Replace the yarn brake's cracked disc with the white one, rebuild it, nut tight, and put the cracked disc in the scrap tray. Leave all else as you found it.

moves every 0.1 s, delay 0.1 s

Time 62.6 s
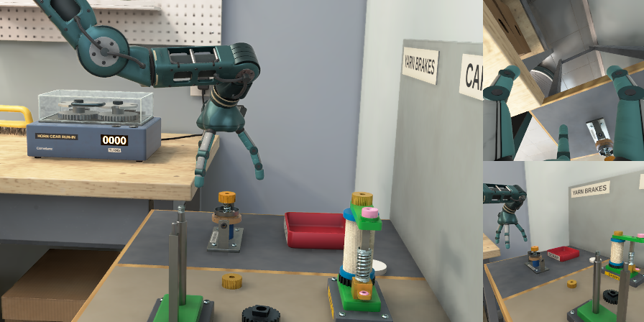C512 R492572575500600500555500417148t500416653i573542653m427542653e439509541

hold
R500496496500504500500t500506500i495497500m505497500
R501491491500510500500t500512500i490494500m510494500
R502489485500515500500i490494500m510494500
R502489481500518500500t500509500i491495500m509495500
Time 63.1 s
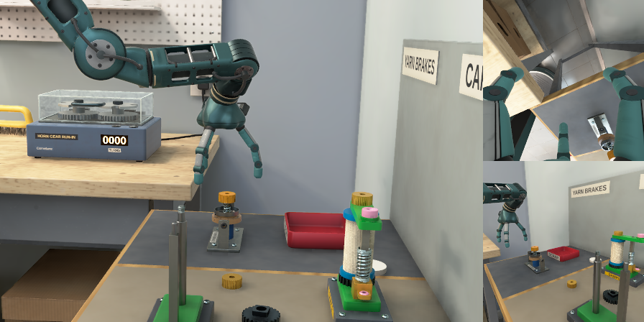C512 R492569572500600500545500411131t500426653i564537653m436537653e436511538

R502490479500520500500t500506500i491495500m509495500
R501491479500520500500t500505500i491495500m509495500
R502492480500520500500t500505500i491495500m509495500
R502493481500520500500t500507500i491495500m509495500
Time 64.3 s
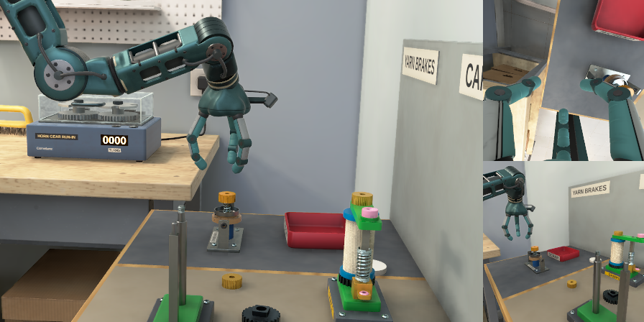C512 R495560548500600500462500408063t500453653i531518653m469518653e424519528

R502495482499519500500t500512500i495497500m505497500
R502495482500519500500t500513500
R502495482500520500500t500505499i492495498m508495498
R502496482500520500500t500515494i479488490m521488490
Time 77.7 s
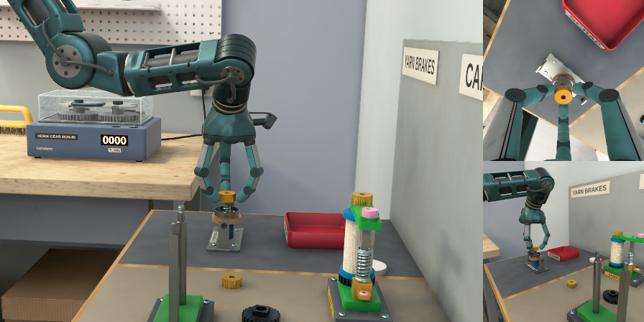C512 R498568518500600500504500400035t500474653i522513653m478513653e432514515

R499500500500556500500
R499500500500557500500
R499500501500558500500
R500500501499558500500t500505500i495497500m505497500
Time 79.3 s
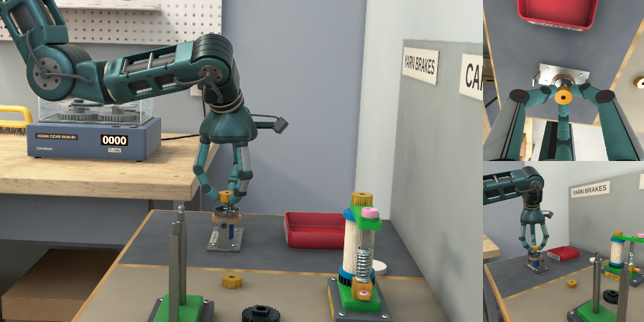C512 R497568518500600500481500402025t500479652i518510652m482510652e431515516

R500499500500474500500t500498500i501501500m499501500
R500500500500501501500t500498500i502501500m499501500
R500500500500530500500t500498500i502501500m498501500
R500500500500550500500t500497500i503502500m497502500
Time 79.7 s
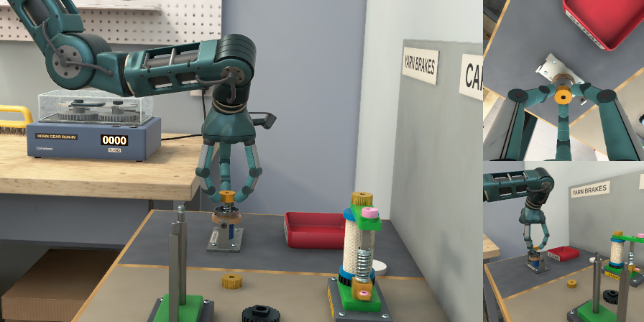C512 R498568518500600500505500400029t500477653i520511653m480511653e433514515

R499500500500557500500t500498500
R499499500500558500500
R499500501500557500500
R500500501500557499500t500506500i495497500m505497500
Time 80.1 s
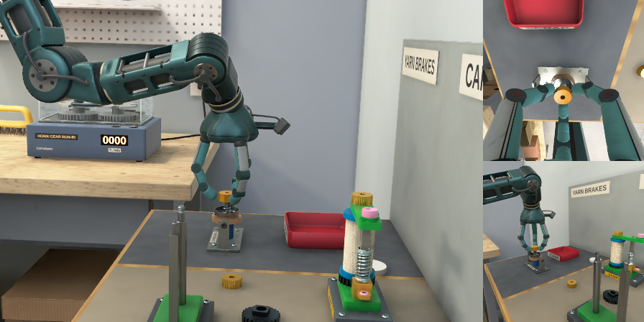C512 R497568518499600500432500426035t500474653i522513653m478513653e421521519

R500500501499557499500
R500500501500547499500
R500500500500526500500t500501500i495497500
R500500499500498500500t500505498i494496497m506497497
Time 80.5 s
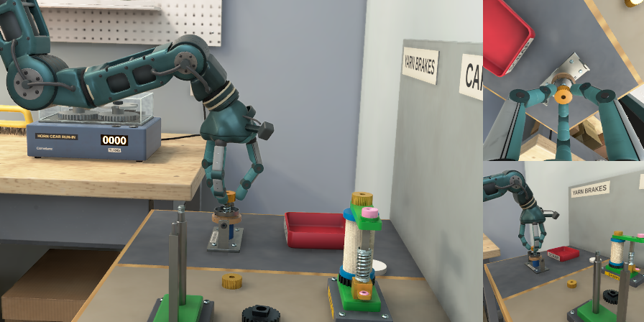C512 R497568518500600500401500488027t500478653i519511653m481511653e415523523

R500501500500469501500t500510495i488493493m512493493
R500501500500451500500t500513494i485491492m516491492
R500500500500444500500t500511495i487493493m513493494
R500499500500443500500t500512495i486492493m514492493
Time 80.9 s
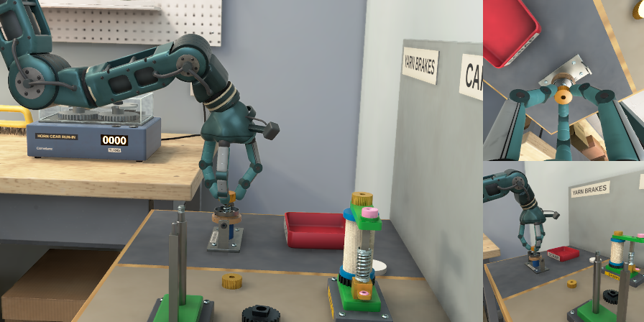C512 R497568518500600500416500446024t500479652i518510652m483510652e420521520

R500499500501443500500t500513494i484491491m515491492
R500499499501443500500t500507497i491495496m509495496
R500499500500443500500t500501500i499499500m501500500
R500499500500453500500t500499500i501500500m499500500
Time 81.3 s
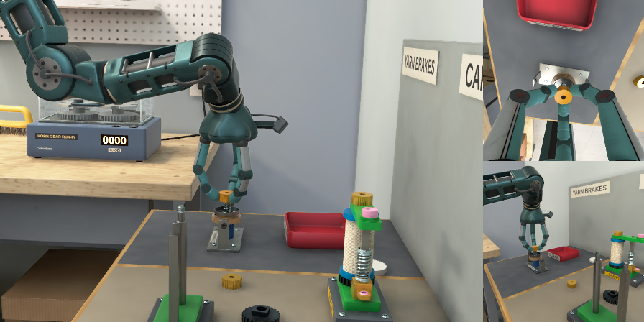C512 R497568518500600500481500402025t500479652i518510652m483510652e431515516

R500499500500473500500t500498500i501501500m499501500
R500500500500501501500i502501499m498501499
R500500500500530500500t500498500i502501500m498501500
R500500500500549500500t500497500i503502500m497502500
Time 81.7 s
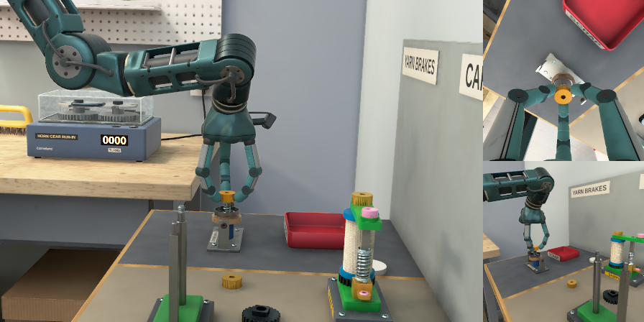C512 R498568518500600500505500400029t500477653i520511652m480511652e433514515

R499500500500557500500i502501500m498501500
R500500500500558500500i502501500
R500500501500558499500
R500500501500557499500t500506500i496497500m504498500
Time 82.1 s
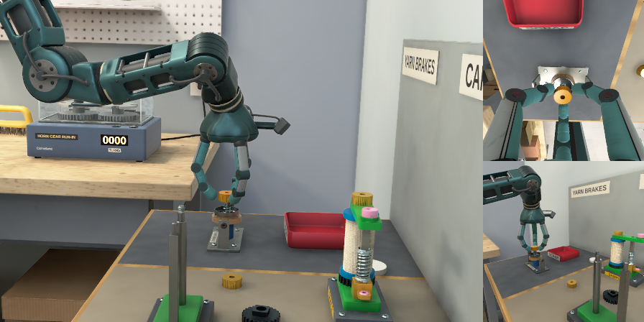C512 R497568518499600500432499426035t500474653i522513653m478513652e421520519

R499500501500557500500
R500500501500547500500
R500500501500525499500t500501500i495497500m504497500
R500500500500498500500t500504499i497498499m503498499
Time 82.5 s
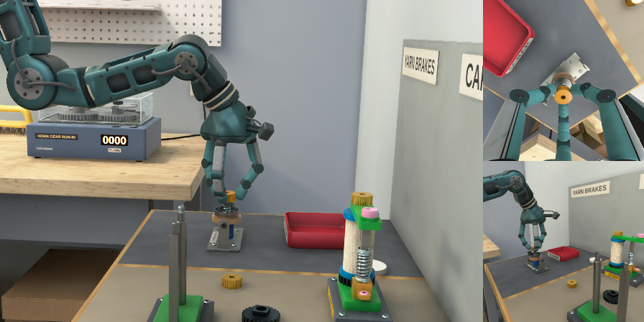C512 R498568518500600500401500488028t500478653i519511653m481511653e415523523

R499500500500469500500t500508496i490494495m509495495
R500500499500451500500t500513495i486492492m513492493
R500500499500444500500t500513494i485491491m514492492
R500500500500443500500t500514494i484491491m515491492
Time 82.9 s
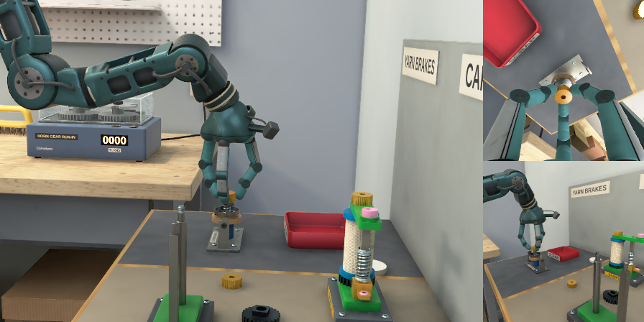C512 R497568518500600500416500446024t500479653i518510652m482510652e420521520

R500499500500442500500
R500499499501443500500t500507497i491495496m509495496
R500499499501443501500t500501500i499499500m501500500
R500499500500453500500t500499500i501500500m499501500
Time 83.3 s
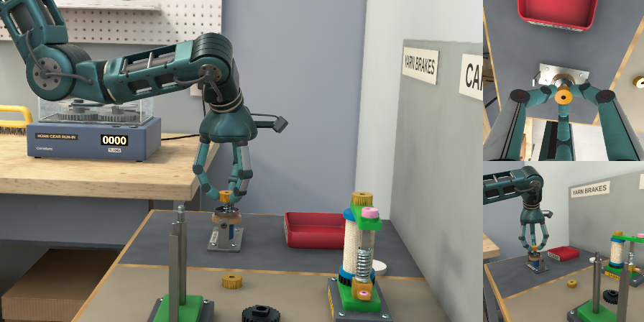C512 R497568518500600500481500402025t500479653i518510652m482510652e431515516

R500499500500473500500t500499500i501501500m498501500
R500500500500501500500t500498500i502501500m498501500
R500500500500530501500t500497500m498501500
R500500500500550500500t500496500i503502500m497502500
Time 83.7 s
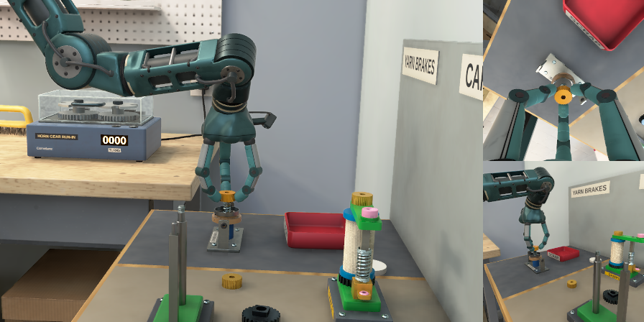C512 R498568518500600500505500400030t500477653i520511653m480512652e433514515

R499500500500557500500m499501500
R499500500500557500500t500499500m499501500
R500500501500557500500
R500500501500557500500t500506499i495497500m504498500
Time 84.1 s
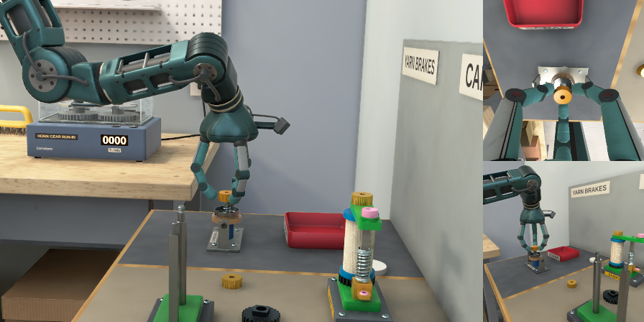C512 R497568518499600500433499426035t500474653i522513653m478513652e421520519

R500500501500558499500t500506499
R500499501500547499500t500506500
R500499501500526499500t500499500i495497500m504497500
R500500500t500503499i495497498m504498499
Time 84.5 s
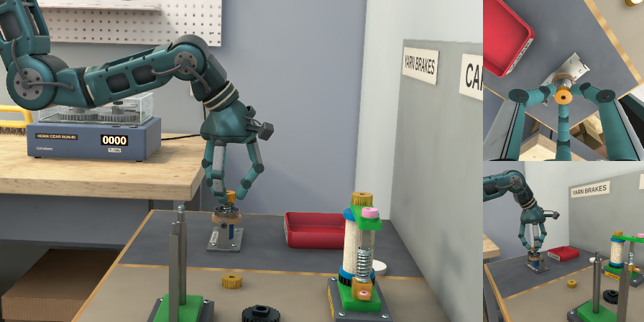C512 R498567518500600500401500488028t500478653i519511653m481511653e415523523

Rt500508496i489494494m510494495
Rt500513494i484491490m515491491
R500500500499490501500t500513494i483490490m517490490
R500500500499468501500m516491491
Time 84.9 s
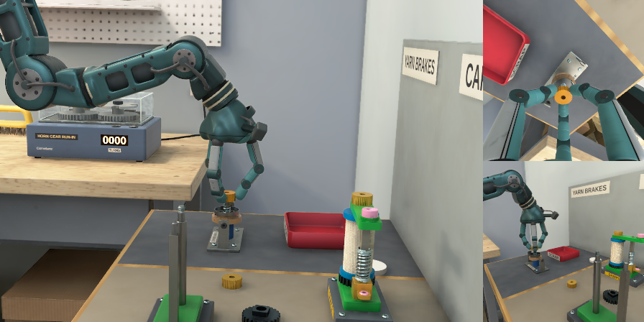C512 R498568518500600500401500490024t500480652i517510652m482510652e415523523

R500500500500450500500
R499499500501444500500
R500499500501443500500
R500500500500443500500
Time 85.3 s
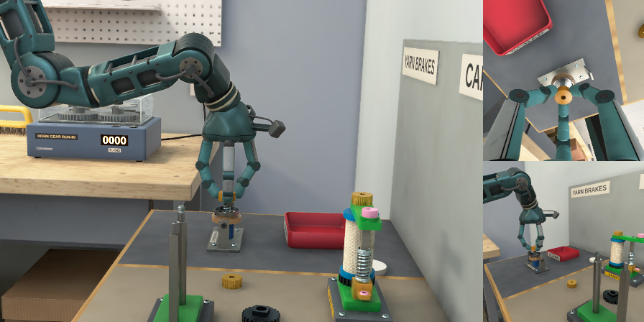C512 R497568518500600500428500430024t500480652i517510652m482510652e422520518

R500499500500443500500t500507497i491495496m509495496
R500499500500443500500t500501500i499500500m501499500
R500499500501453500500t500499500i501500500m499500500
R500499500501473500500t500498500i501501500m499501500
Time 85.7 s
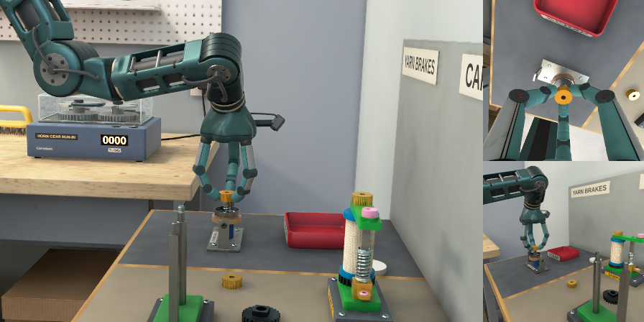C512 R498567518501600500500500400026t500479652i518511653m481511652e434513515

R500500500500501501500t500498499i501501499m499501499
R500500499499530501500t500497500i502501500m498501500
R499500500499550500500i502501500m498501500
R499500500500557499500
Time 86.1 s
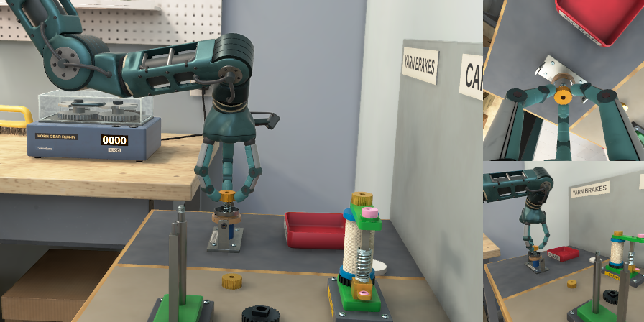C512 R498567518499600500487500401031t500476652i520512652m479512652e430516516

R499500501500558499500i502501500
R500500501500557500500
R500500501500557500500t500504500i495497500m504498500
R500500500500557500500i495497500
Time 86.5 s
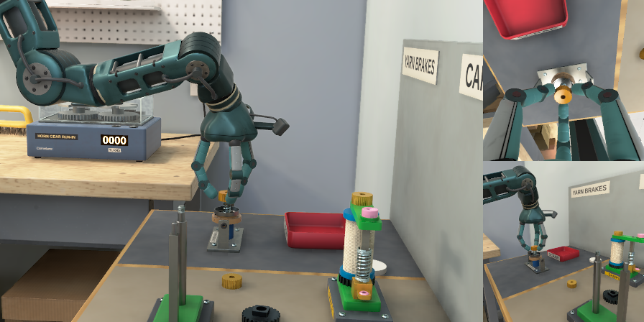C512 R497567518499600500419499441033t500475652i522513653m478512652e419521520

R500500500500547499500t500504500
R500500501500525499500t500499500i495497500
R500500501500498500500t500504498i494496497m506497497
R500500500500469501500t500509496i488493493m512493494
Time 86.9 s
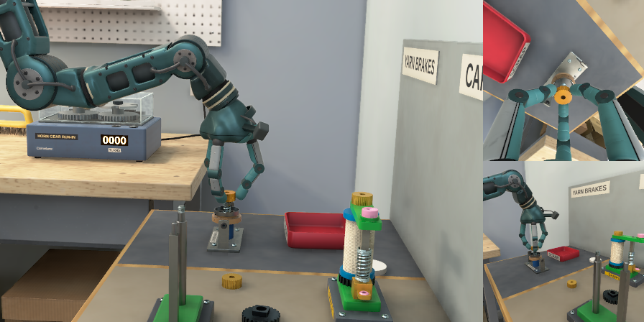C512 R497567518500600500401500489028t500477652i518511654m481511653e416523523

R500500500500451500500i487493493
R500500500500444499500t500510496m512493494
R500500500500443500500t500510496i486492493m513492494
R500499500500443500500t500512495i485491491m514492492
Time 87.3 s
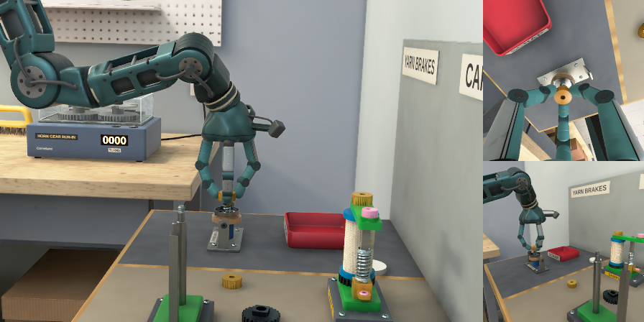C512 R497568518500600499428500430025t500478652i517510652m482510652e422520518

R500499500501443500500t500507498i491495496m508495497
R500500500501443500500t500501500i499499500m501500500
R500499501500453500500t500499500i501500500m499501500
R500499501500474500500t500498500i501501500m498501500
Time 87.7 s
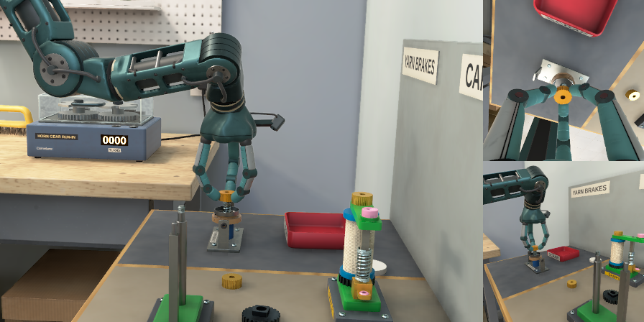C512 R498567518501600500500500400026t500478652i518510653m482511652e434513515

R500500500500501501500t500498499i502501499
R500500500500530501500t500497500m498501500
R500500500499549500500t500499500
R499500500500557500500
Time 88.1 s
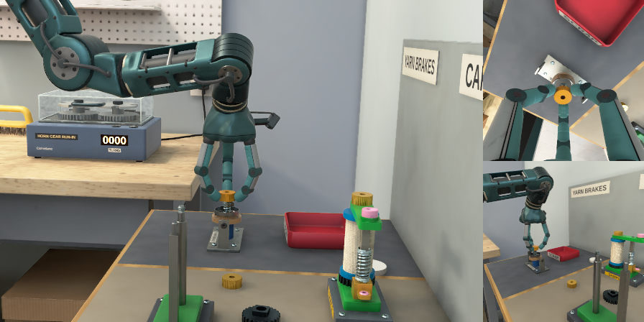C512 R498567518500600500487500401031t500475652i520511652m480512652e430516516

R499500500500558499500i503502500
R499500501500558499500t500499500m499501500
R500500501500557500500t500504500i496498500m504498500
R500500501500557500500i496498500
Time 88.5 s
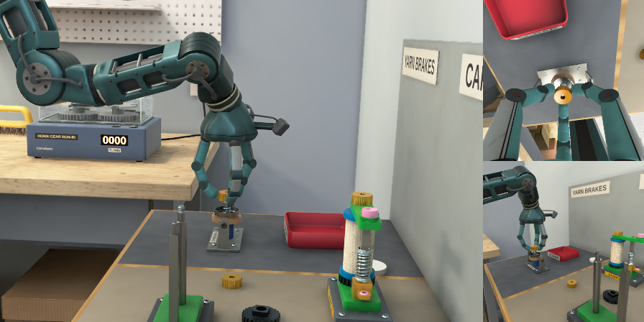C512 R497567518500600500419500442034t500475652i522513652m478512652e418522520

R501500500500547499500
R500500501500525499500t500499500i496498500m499500500
R500500500500497500500t500502499i496498498m504498498
R499500500499469501500t500507497i490494495m511494495
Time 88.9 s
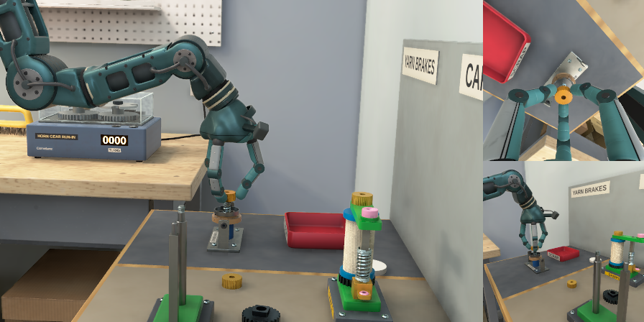C512 R498567518500600500401500489028t500477652i519511653m480511653e416523523

R500500500500451501500t500510496i488493494m513493494
R500500500500444500500
R500500500501443500500t500510496i487492494m513493494
R500499500501443500500t500511495i486492492m514492492
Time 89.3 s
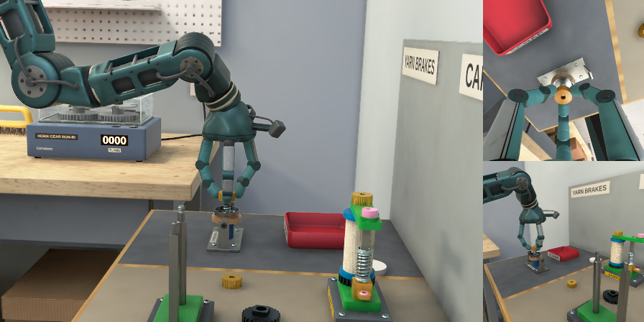C512 R497567518500600499428499430025t500479652i518510652m482510652e422520518

R500499500501443500500t500506497i492495496m508495496
R500500500500443500500t500501500i499500500m501500500
R500499500500453500500t500499500i501500500m499501500
R500499500500474500500t500498500i502501500m498501500
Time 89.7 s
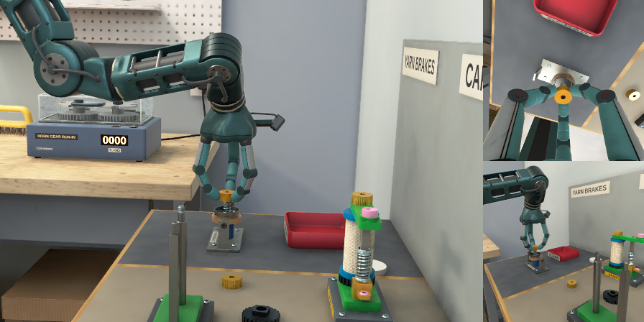C512 R497567518500600500500500400026t500478652i518511652m482511652e434513515

R500500500500501500500t500498500i502501500m498501500
R500500500500530500500t500498500
R500500500500550500500t500499500
R499500500500557500500i501501500m499501500
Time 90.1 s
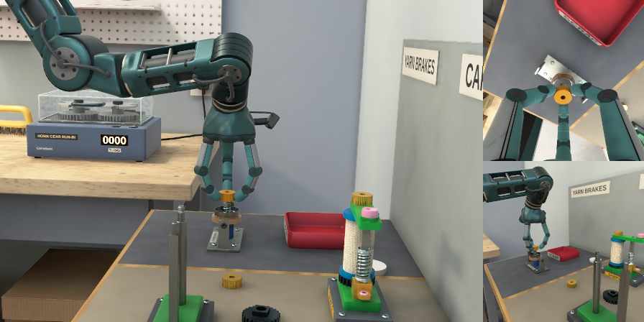C512 R498567518500600500487500401031t500476652i520512652m480512652e429516516

R499500500500557500500i502501500m498501500
R500500501500557500500t500499500
R500500501500557499500t500504500i496498500m504498500
R500500501499558499500i496498500m504498500
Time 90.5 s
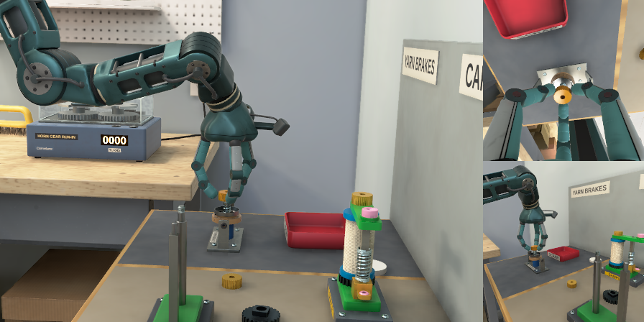C512 R498567518499600500419499441033t500475652i522513652m478513652e419521520

R500500501500547499500
R500499501500525499500t500499500i496498500m499500500
R500500500500497500500t500502499i496498498m504498498
R500500500500469501500t500507497i490494495m510494495
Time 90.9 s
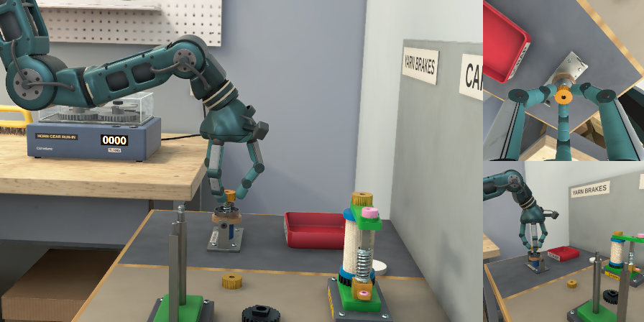C512 R497567518501600500401501489028t500477652i519511653m480511653e415523523

R500500500500451501500t500510496i488493493m512493494
R500500500500444500500i488493494m512493495
R500500500500443500500t500510496i487492493m513493494
R500499500501443500500t500511495i485491492m514492493
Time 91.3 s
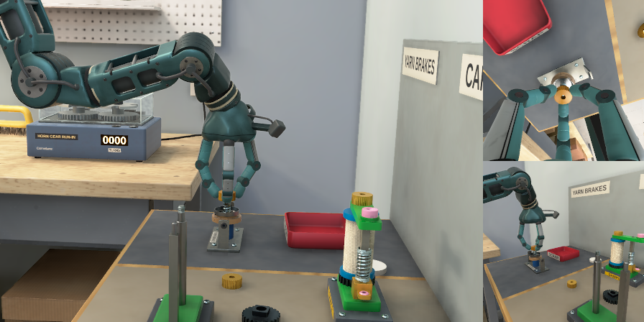C512 R497567518500600499429499430025t500479652i518510652m483510652e422520518

R500499500501443500500t500506497i492495496m508496496
R500499500501443500500t500501500i499500500m501500500
R500499500500454500500t500499500i501500500m499501500
R500499500500475500500t500498500i501501500m498501500
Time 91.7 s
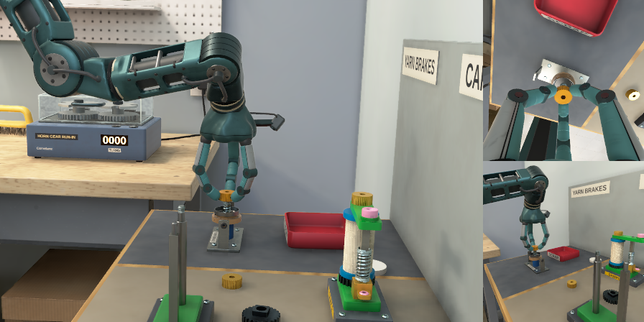C512 R497567518500600500500500400026t500478652i518511652m482510652e434513515

R500500500500492500500t500498500i502501500m498501500
R500500500t500498500
Rt500499500
R500500500500510500500i502501500m499501500
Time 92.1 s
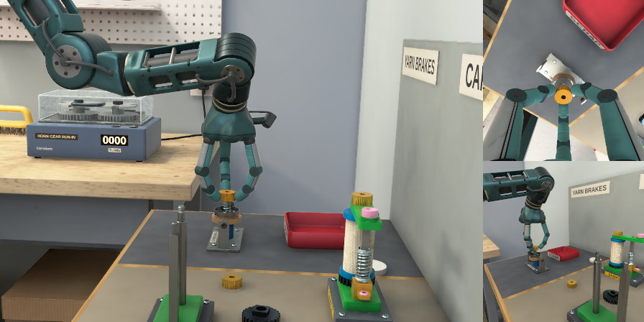C512 R497567518500600500514500401031t500476652i520512652m480512652e435512515

R500500500500531500500t500499500m498501500
R500500500500548500500
R499500500500556500500
R499500500500557500500
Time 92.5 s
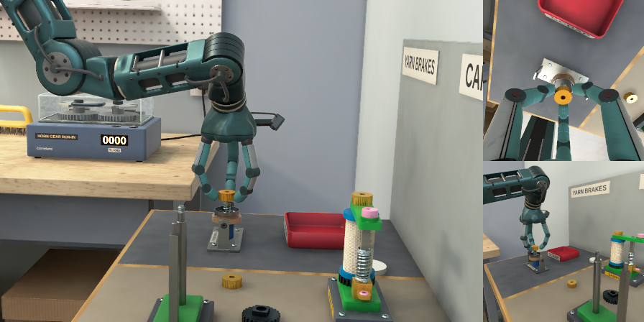C512 R498567518500600500467500406034t500475652i522513652m478513652e426518517

R499500501500557500500
R500500501500557500500t500504500i496498500m504498500
R500500501500558500500
R501500501500547499500i496497500
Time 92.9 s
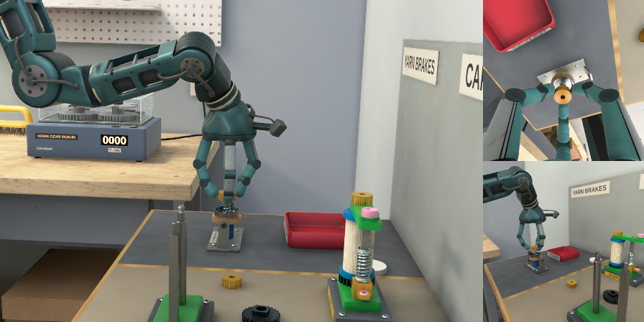C512 R497567518499600500409499459031t500476652i521512653m479512652e417522521

R500500501499525499500t500499500i495497500m504498500
R500500500499497500500t500501500i497498499m502499499
R499500500500469501500t500506498i491495496m508495496
R500500500500451501500t500511496i486492492m514492493
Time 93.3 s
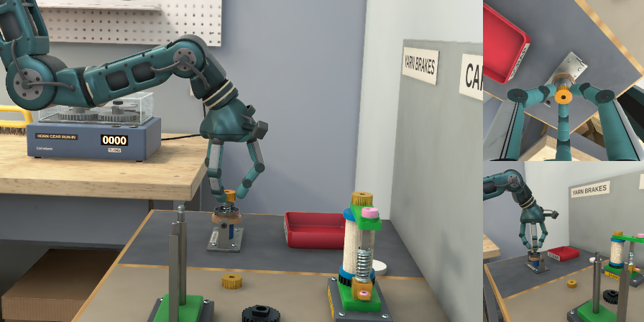C512 R497567518500600499402500481027t500477652i518511653m481511653e416522522

R500500500501444500500t500513495i484491491m516491492
R500500500501443500500i484491491
R500500500501443500500
R500500500500443500500t500507497i491495496m508495496
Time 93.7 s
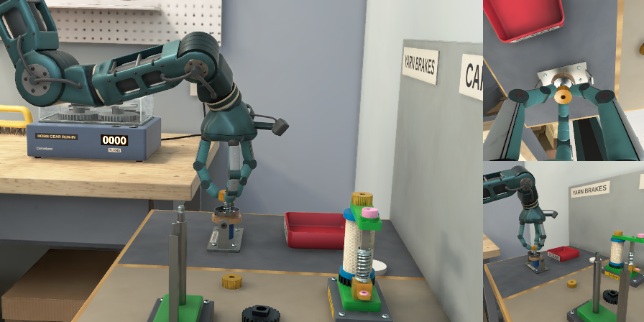C512 R497567518500600500444500417024t500479652i517510652m483510652e425518517

R500500500500443500500t500501500i499500500m501500500
R500499500501453500500t500499500i501500500m499500500
R500499500501473500500t500498500i501501500m499501500
R500500500500501500500t500498500i501501500m498501500
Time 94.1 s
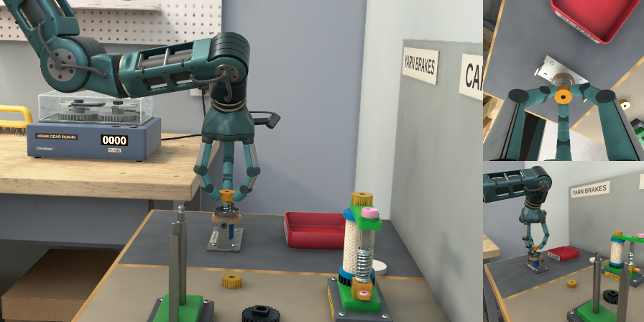C512 R497567518500600500511500401028t500477652i519511653m481511652e435513515

R500500500499530500500t500497500i502501500m498501500
R500500500499550500500
R499500500500557500500t500499500i502501500
R500500500500558500500i502501500m499501500
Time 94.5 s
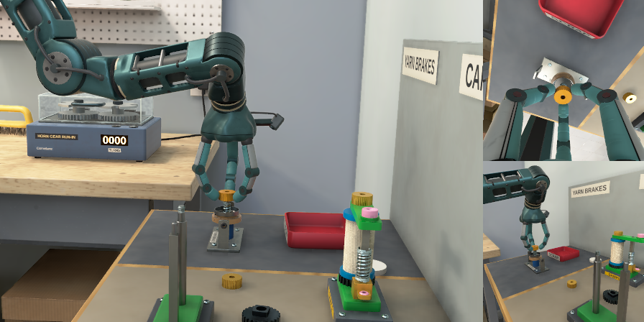C512 R498567518500600499467499406032t500475652i521512653m479512652e426518517

R500500501500558500500
R500500501500557499500t500505500i495497500m504498500
R499500501500557499500m504498500
R500500501500547499500t500505500
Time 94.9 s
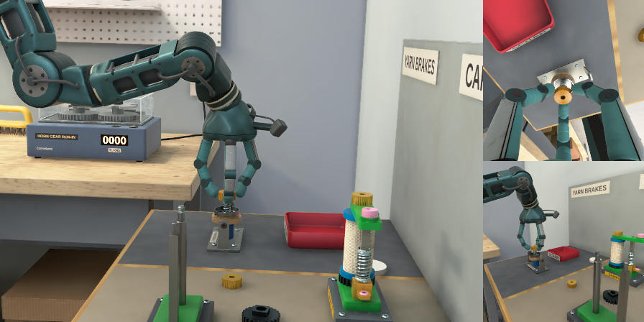C512 R497567518500600500409500459030t500477652i520512653m480512652e417522522

R500500501500525499500t500499500i495497500m499500500
R500500500500497500500t500505498i493496497m506497498
R500500500500469501500t500509496i487492493m512493494
R500500500500451501500t500511495
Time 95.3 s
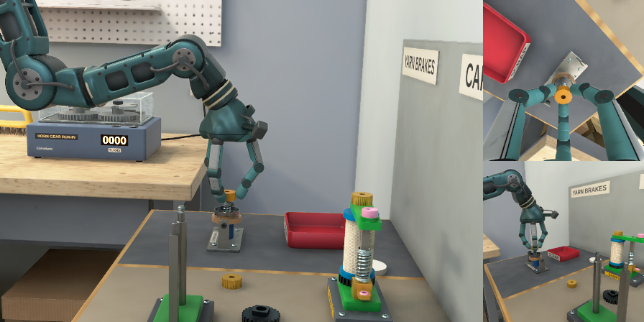C512 R497567518500600500402500480026t500478653i518510654m481511652e416522522

R500500500500444500500i487492492m512493494
R500500500500443500500t500511495i486492492m513492493
R500499500501443500500t500512495i484491491m514492493
R500499500501443500500t500507498i491495496m508495497
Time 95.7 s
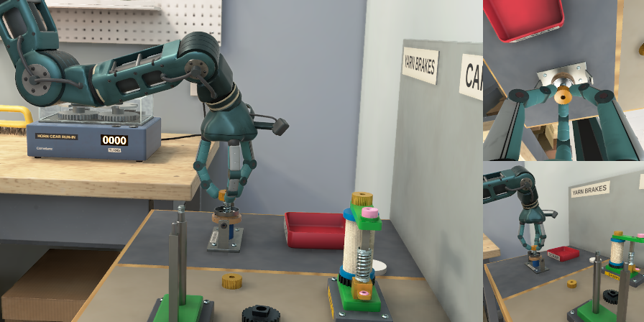C512 R497567518500600499444499417024t500479652i517510653m482510652e425518517

R500499500501443500500t500501500i499499500m501500500
R500499500500453500500t500499500i501500500m499501500
R500499500500474500500t500498500i501501500m499501500
R500500500500501500500t500498499i502501499m498501499
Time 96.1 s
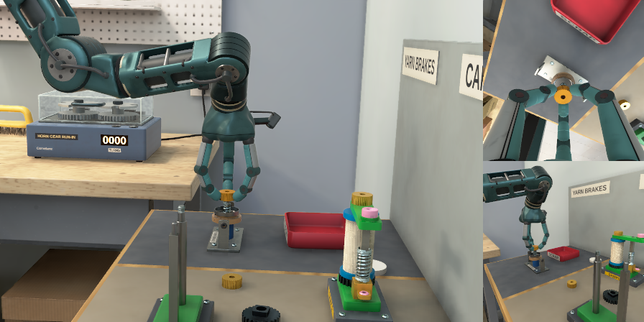C512 R498567518500600500512500401028t500477653i519511653m481511652e435512515

R500500500500530500500t500497500i502501500m498501500
R499500500500550500500t500498500i502501500m498501500
R499500500500557500500t500499500i502501500
R500500500500558500500i503501500
